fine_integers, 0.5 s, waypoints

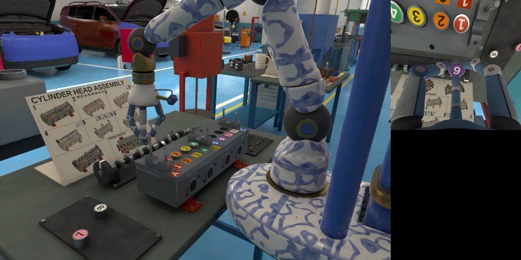R 457 161 193, 1 1 -100, 37 93 1, 29, tips 0 -21 146, 21 12 146, -19 11 146. Base. Camera -86 712 507, 52 -77 -37, -82 -57 2
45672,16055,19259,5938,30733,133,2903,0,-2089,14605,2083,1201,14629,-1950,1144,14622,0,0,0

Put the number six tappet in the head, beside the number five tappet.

39773,-1661,23731,4902,31008,31,1431,0,-787,14036,359,229,13779,-271,186,13805,-3,2,2
